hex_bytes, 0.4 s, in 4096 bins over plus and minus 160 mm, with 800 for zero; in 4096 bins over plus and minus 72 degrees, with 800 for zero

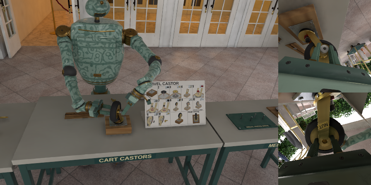R -121 740 1035, 97 -2 -24, 23 -17 96, 36. L -45 735 1021, -52 83 -21, -18 -34 -92, 25. Base. Camera 902, 3 50 86, 100 -6 0

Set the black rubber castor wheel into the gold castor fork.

807828800800800800FD67FE80D807800800800FFF800800800
